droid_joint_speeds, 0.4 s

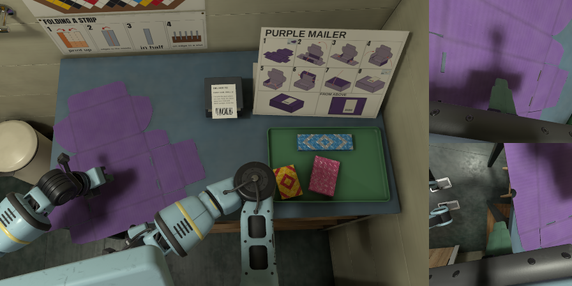R joints 108 26 -92 134 66 -95 15, 359 -68 886, 25 1 -97, 97 2 25, 0. L joints 102 22 -85 86 78 -62 65, 573 1 858, 17 -41 -90, 0 -91 41, 0. Torso joints 405. Base. Camera 243 -239 1945, 29 -9 -95, -33 -95 -1

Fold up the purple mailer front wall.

[-0.07, 0.00, -0.12, 0.03, -0.25, 0.02, 0.05, 1.00, -0.09, -0.02, -0.03, -0.06, -0.06, 0.08, -0.04, 1.00, 0.000, 0.000, 0.000, 0.000]
